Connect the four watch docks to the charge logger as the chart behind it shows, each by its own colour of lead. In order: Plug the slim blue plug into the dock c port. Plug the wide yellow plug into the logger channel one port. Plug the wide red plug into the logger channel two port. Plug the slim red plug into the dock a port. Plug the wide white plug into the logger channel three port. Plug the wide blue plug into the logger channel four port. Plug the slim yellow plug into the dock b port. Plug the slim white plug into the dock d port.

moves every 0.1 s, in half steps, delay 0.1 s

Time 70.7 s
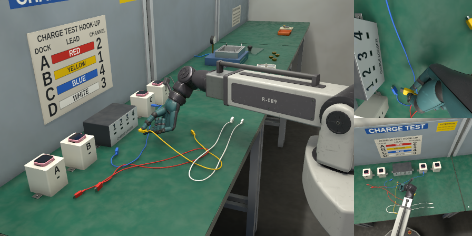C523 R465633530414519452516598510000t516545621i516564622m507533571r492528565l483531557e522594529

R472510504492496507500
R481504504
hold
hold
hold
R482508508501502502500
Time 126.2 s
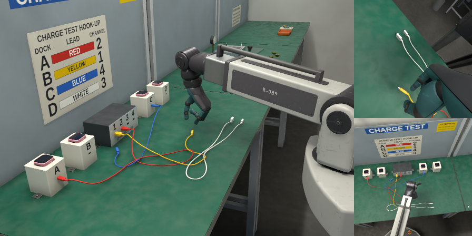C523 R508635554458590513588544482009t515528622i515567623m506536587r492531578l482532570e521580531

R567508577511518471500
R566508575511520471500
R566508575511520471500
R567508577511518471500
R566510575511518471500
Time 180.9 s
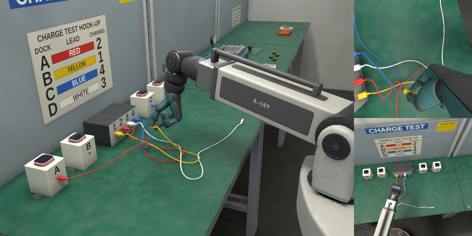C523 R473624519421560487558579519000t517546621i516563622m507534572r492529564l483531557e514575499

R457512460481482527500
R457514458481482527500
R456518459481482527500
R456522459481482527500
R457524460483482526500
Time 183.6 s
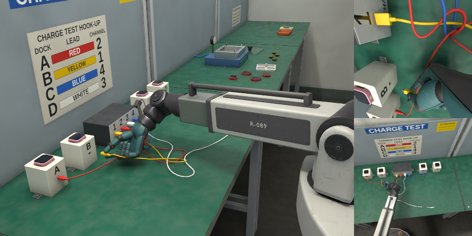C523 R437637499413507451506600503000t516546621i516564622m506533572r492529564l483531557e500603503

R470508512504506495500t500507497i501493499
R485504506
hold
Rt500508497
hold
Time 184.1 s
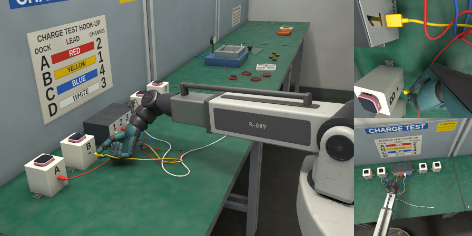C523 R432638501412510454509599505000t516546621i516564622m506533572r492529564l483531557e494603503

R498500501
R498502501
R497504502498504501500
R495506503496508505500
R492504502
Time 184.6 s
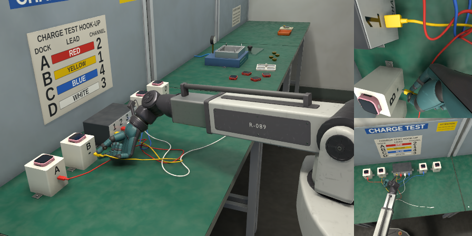C523 R432638502411509456508600504000t516545621i516564622m506533572r492529564l483531557e494603503

R490502503
R489502504
R490502503
R494500501
R496500500
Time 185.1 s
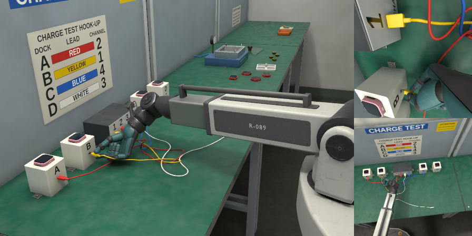C523 R430639502410507457507600503000t516545621i516564622m506533572r492529564l483531557e493605503

R495500499
R495500499
R493500500
R493500500500496500500
R493500504500490500500t501510496i501491498
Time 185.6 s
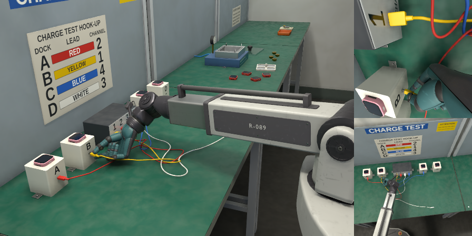C523 R429639502410507457507600503000t515546621i516564622m506533572r492529564l483531557e492605503

R493500508500484500500t501512495i501489497
R493500511500480500500t502514494i502487497
R494500513500480500500t502515493i502485496l501500500
R494498510500486500500t503517492i503483495
Rt503517492i503482495m501499498
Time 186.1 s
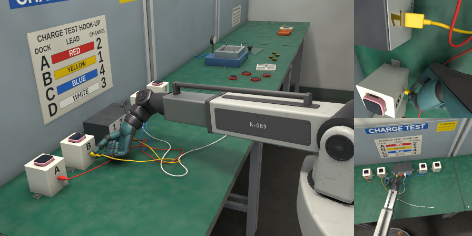C523 R429639504418508444507600504000t514547621i515564622m506534572r492529564l483531557e488605510

hold
R494500501
Rt504520490i504478494
R492500502497502502500t505525486i505473491
R490500503495504503500i504472490
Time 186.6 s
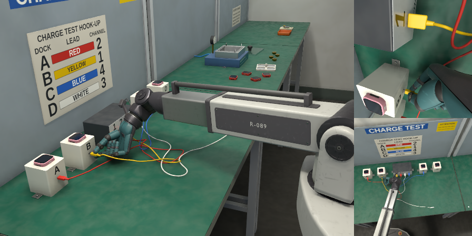C523 R429639504419508442507600504000t514547621i516563622m507534572r492529564l483531556e487605512

R490500503t505526485
R489500501502502499500i505472490
R488498502506502499500
R487496505506502499500
R487496505
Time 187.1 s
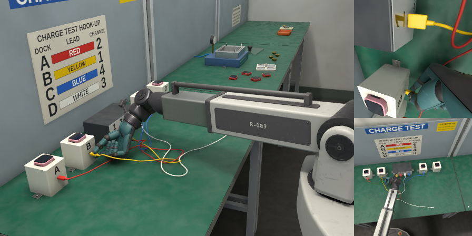C523 R428639504418509444507600505000t513548620i515564622m507534572r492529564l483531556e487605511

R486496503498502501500
R485498502493502504500
R485500502492500507500
R483500503
R486498503503500501500
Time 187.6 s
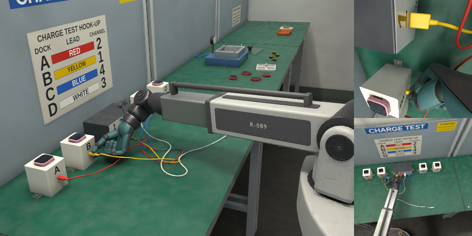C523 R427638504417505444506600501000t513548620i515564622m506534572r492529564l483531556e486605512

R488498502
hold
hold
R493500500
R497500499
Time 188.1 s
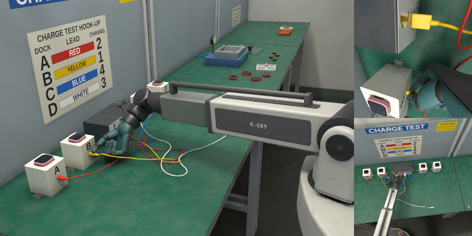C523 R427638504418507444506600502000t513548620i515564622m506534572r492529564l483531556e486605512

R499500498
R502500499
R503502498
R503502498t504522488i504475492
Rt503519491i503479494
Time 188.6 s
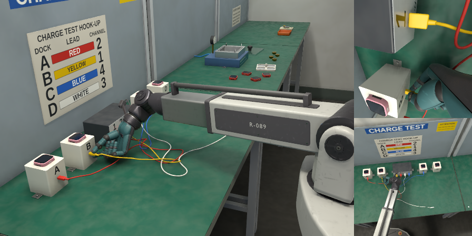C523 R427639504417506444506600502000t515547621i516564622m507534572r492529564l483531556e487605512

Rt504522488i504476492
Rt504525486i504474491
Rt505527485i505472490
Rt504526485i502473490
Rt502516491i499478493m500499501r499500502l500500502
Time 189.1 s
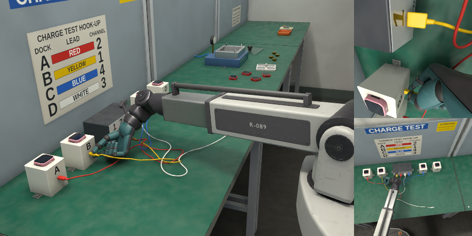C523 R428639504417506444506600502000t516547621i519563623m507534572r492529564l483531556e488605511

R498500501t500497498i499492498m500500507r499501506l501499507
Rt499483501i497502500m500502513r499500509l499501514
Rt499481501i497505500r499502510
Rt499485501
Rt500494500i498503500m499501504r500501503l501501502
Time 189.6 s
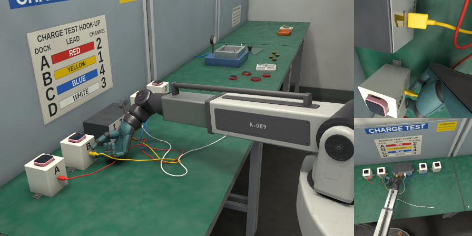C523 R427639504417506444506600502005t515531622i516566623m507535584r491530576l482531569e487605512

Rt500499500i499500500l501501501
Rm500501502
hold
hold
R517496509t500501500i500499500
R536488519t501505499i501497500m500500499
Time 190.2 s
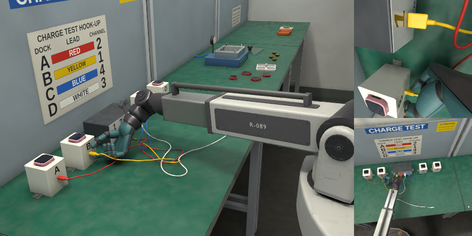C523 R428639504417506444506600502009t515528622i515567623m506537587r491531578l482532570e487605511

R554468518t500501500i500501500m500499500
R567452512499500498500t500503500i500498500
R572452509501502490500t500499501i500501500m500500501
R571462512505506481500m500501500
R571480524506508474500i500501500
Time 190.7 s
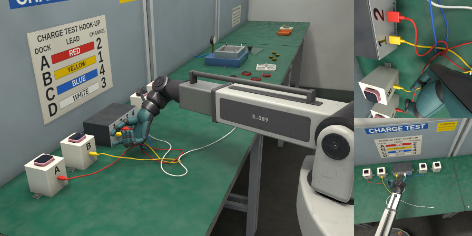C523 R445629508417511446511599503006t515530622i515566623m506536587r491531578l482532570e501597513

R572494537507510468500t500499500
R570500541506512467500
R570504541508512466500
R570504541508514466500
R570504541508514466500
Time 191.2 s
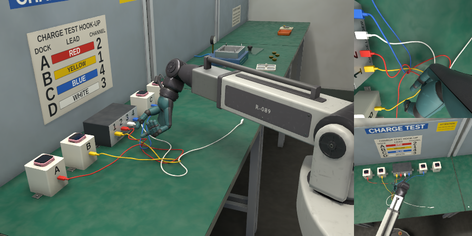C523 R465629518419538456540592507008t515529622i515566623m506537587r491531578l482532570e511586515

R569502539508516466500
R566504538508516466500
R565504537511516466500
R563504538511518466500
R563504538512518468500
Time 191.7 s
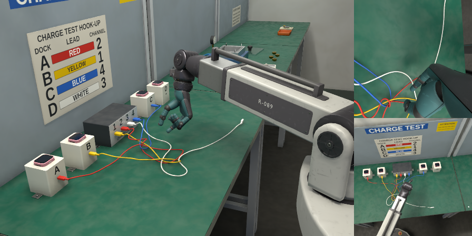C523 R485630529429565472566575505008t515529622i515566623m506537587r491531578l482532570e517579518

R564504539512518468500
R563504538512520468500
R562506536512520468500
R560506537512520468500
R560506537513520470500
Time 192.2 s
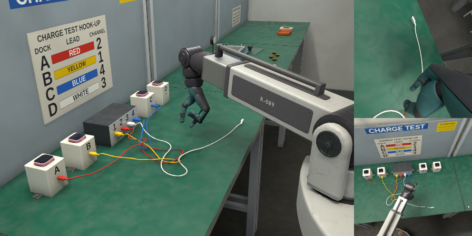C523 R504632540447584491585553498008t515529622i515566623m506537587r491531578l482532570e520577521

R559506535513520470500
R559506535514520469500
R558506536515520470500
R559506535515522470500
R559506535516522472500
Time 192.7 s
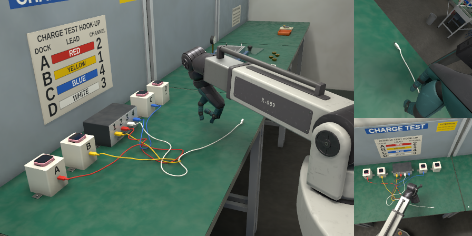C523 R522634550471595510594530485008t515529622i515566623m506537587r491531578l482532570e522580524

R558506536516520472500
R558508536518520471500
R557508534518520471500
R557506534518520471500
R555508535518520471500
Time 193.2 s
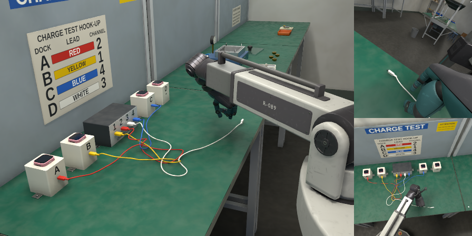C523 R540635561499596527595509470008t515529622i515566623m506537587r491531578l482532570e524586530

R548510532517518477500
R539512528514514480500
R529516523510510485500
R519518517507506492500
R508512509
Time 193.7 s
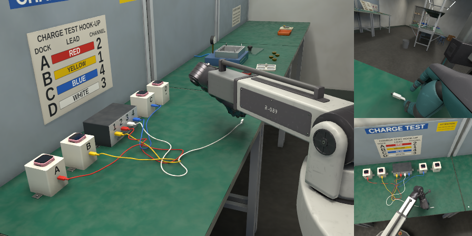C523 R552639569520591537591497458008t515529622i515566623m506537587r491531578l482532570e526594536

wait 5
R497498499
hold
hold
hold
R502512508501494497500
R506524519501490497500
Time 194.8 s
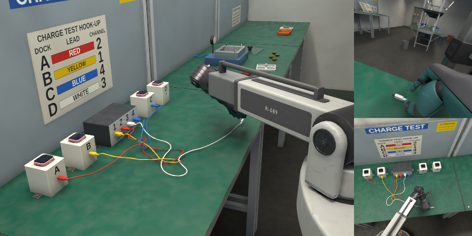C523 R553639569521590538590497457008t515529622i515566623m506537587r491531578l482532570e527596537

R505526518
R504524511
R502518508
R501514506
R500510504
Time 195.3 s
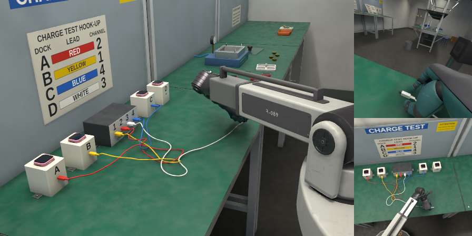C523 R555646573520590539592496461008t515529622i515566623m506537587r491531578l482532570e528601539

R499508503
hold
hold
hold
R500502500502500499500t500503500i500499500
R499502498503500498500t499505500i500498500
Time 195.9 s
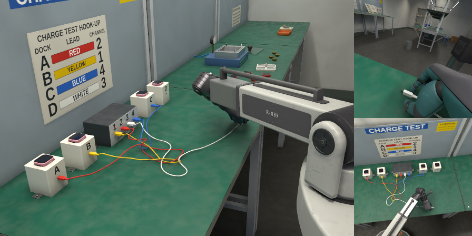C523 R555647574520590540592496461007t515529622i515566623m506537587r491531578l482532570e528603540

Ri500497500
R497502499502500499500t499505500i500497500
Rt499505500i501496499
Ri501495499
Rt499504500i500499500
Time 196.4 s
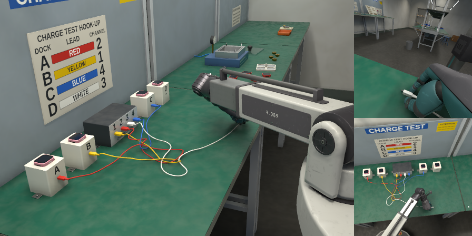C523 R555647574520589541592497461000t516535622i516561622m506537587r491531578l482532570e528603539

Rt498505500i499504501
Rt498505500i499503501
Rt498506500i500498500
R500502500t498505499i500496499
Rt498505499i501495499m500499500
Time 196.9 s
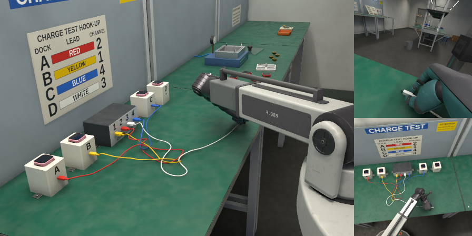C523 R555647574520589541592497462000t517540623i516562622m506537587r491531578l482532570e528603539

Rt498502498i500501500
Rt499509496i501495499m500499498r500500499l501500500
Rt500516493i502487497m500498496r500499496l501499497
Rt501520491i503482494m500498496l502499496
Rm500498496r500499496l502499496
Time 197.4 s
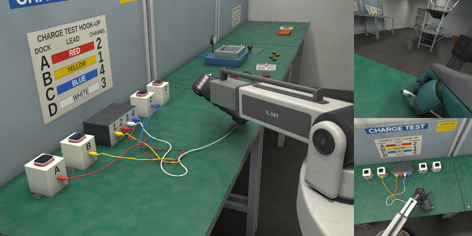C523 R555647574521589541592497461000t517542622i516559622m506536586r492531576l482531568e528603539

Rt501520491i503483494m500498496r500499496l502500496
R498494501t500514494i502489497m500498496r500499496l501499496
R498486501t499509497i500494499m500498496r500499496l501499496
R497476499i500493498m501498496r500499496l501500496
R499472498t500509497m501498496r500499496
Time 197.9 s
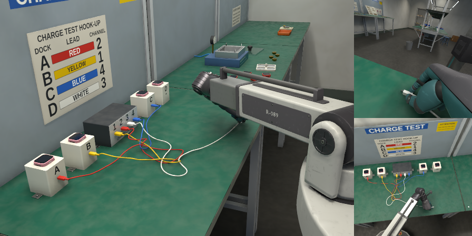C523 R555645574521589541592497461000t517541622i516560622m506535583r492529571l484530561e528602539

R499472498m501499496r500499496
R497476499r500500496l500501499
hold
R498496501m500499496r500500497l500500499
hold
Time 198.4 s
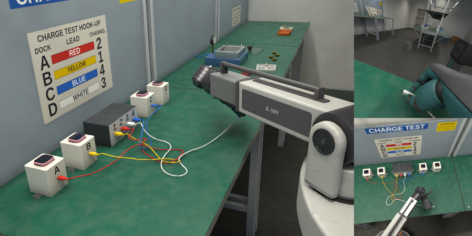C523 R555640574521589541592497461000t517541622i516560622m507535581r492529567l484531558e528597539

hold
R497490499i501492498m500499496r500501498
R497480499
R497476499m500499496r500501498
R497478499m500499496
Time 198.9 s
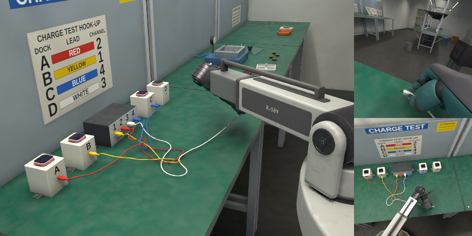C523 R555637574521589541592497461000t517542622i516560622m506534577r492529565l483531557e528595539

hold
Rm500499496
hold
hold
B500498500
B498493500
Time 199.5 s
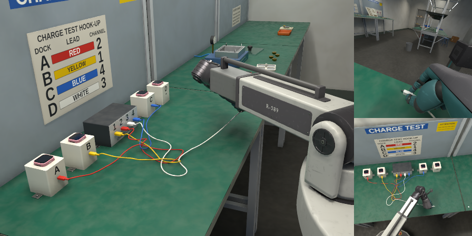C523 R555635574521589541592496461000t516542622i516560622m506533572r492529565l483531557e528593539

R498500501 B496485500
B494477500
B492469500
B491462500
B490457500
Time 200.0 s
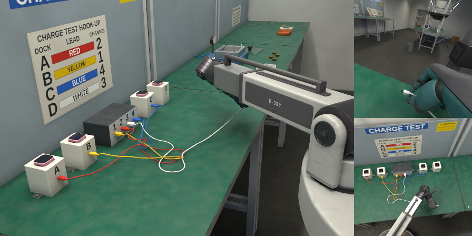C523 R560635585521589541592496461000t516542622i516560622m506533572r492529565l483531557e532593548

B488452500
B486448500
B486445500
B486443500
B486442500
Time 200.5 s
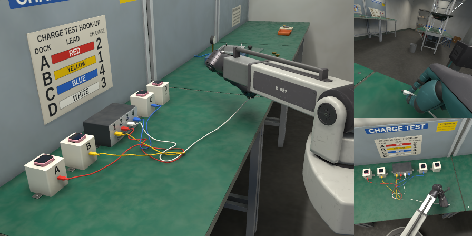C523 R571635612521589541592497461000t516542622i516560622m506533572r492529565l483531557e543593573

Rt501508497 B486443500
B486445500
B487448500
B488452500
B489458500
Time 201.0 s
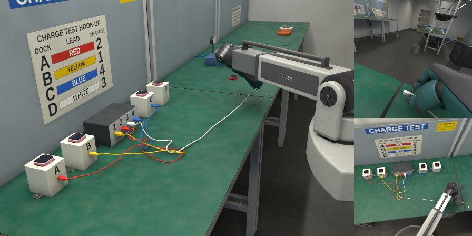C523 R583635641521589541592497461000t516542622i516560622m506533572r492529565l483531557e556593603

B491464500
B493470500
B494478500
B496486500
hold
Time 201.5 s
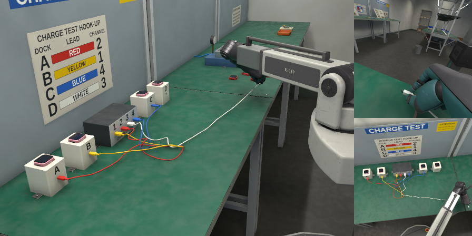C523 R590635656521589541592496461000t516542622i516560622m506533572r492529565l483531557e563593620

hold
hold
hold
hold
hold
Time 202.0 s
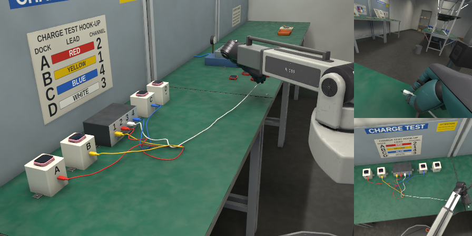C523 R591635657521589541592496461000t516542622i516560622m506533572r492529565l483531557e564593621

R491498496499496505500
R483498494497490511500
R473498490494484517500
R465498488491480521500
R461498488492478526500
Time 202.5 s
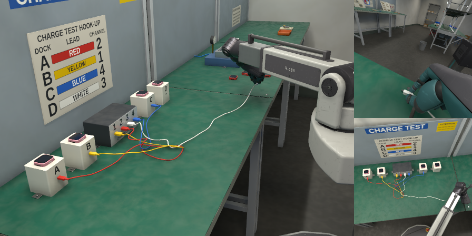C523 R586635655508592539595505470000t517542622i516560622m506533572r492529565l483531557e565590619

R460500486491476528500t501508497i501491498m501499499
R457498485491476528500t502510496i502489497r499500498
R457498485494476529500t502512495i502487496m500500498
R455500486495476531500t502514495i502486496
R454500485494478529500t502516493i503485495r500500498
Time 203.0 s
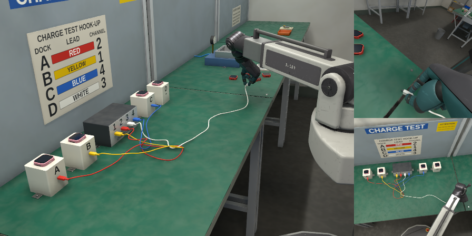C523 R574635651476592531595528490000t517542622i516559622m507533571r492529565l483531557e568584613

R452500484494478529500t502517492i503483494
R449500483493478532500t502518492i503482494
R447502484493478532500
R447502484493480532500
R446502482491480533500
